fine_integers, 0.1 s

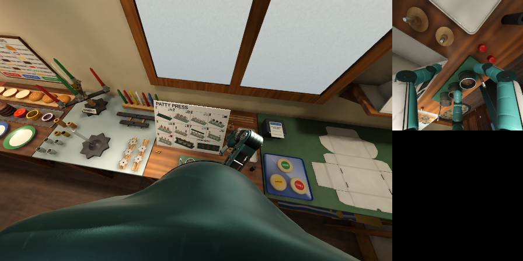R 394 -122 118, -11 11 -99, -99 -11 10, 72, tips 0 -45 152, 39 22 152, -38 22 152. Base. Camera 96 11 797, 50 9 -86, 17 -99 0
39389,-12242,11781,-23217,20871,2468,7228,0,-4488,15218,3878,2239,15222,-3781,2183,15207,0,0,0

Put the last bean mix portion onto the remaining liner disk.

43094,-15926,10666,-22357,21950,1760,7277,0,-4482,15221,3935,2272,15302,-3764,2184,15224,-2,0,-1
